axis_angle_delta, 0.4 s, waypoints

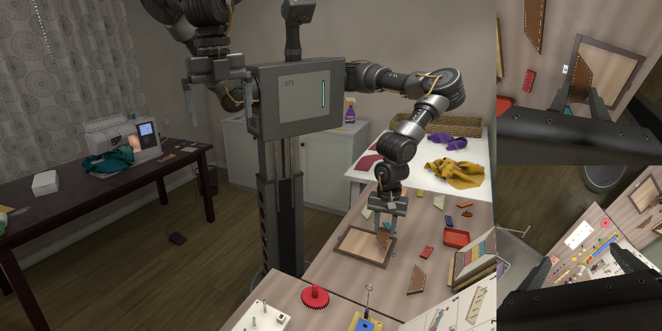R 483 -413 548, 0 0 -100, 0 100 0, 110. L 468 95 88, 0 0 -100, -80 -60 0, 36. Base. Camera 1072 -565 680, -87 30 -38, 35 93 -8

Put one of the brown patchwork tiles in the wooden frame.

right position: 0.0 0.0 0.0
left position: 0.2 -0.6 -1.3; rotation: 0.02 0.01 -1.00 3.1; gripper: 3.5
base: 0.0 0.0 0.0
